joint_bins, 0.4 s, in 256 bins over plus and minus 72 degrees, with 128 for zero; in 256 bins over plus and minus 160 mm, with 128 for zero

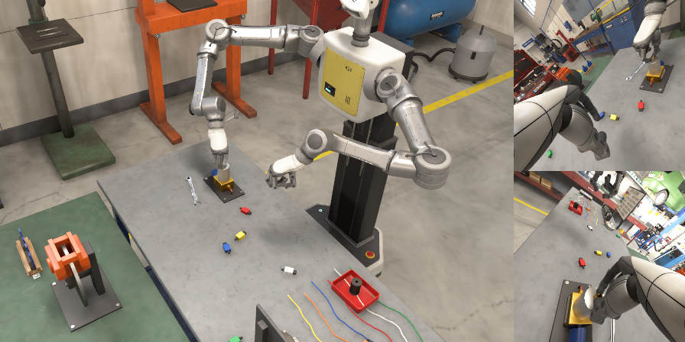R joints 83 56 -106 92 -61 22 146, 605 -108 120, 0 0 -100, 43 90 0, 0, tips 18 39 121, 20 62 124, 7 49 68, -12 47 60. L joints 51 74 -56 133 55 -60 46, 573 223 227, 0 0 -100, -86 50 0, 12, tips 16 -31 122, 18 -70 123, 7 -47 80, -11 -44 71. Torso joints 785. Base. Camera 1363 1169 1299, -46 -63 -63, -82 57 3

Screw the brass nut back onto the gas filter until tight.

170 104 63 141 151 77 169 0 129 128 129 128 128 128 128 128 128 128 128 128 128 128 128 128 128 128 128 30 128 128 128 128 128 128 128 128 128 128 128 128 128 128 128 128
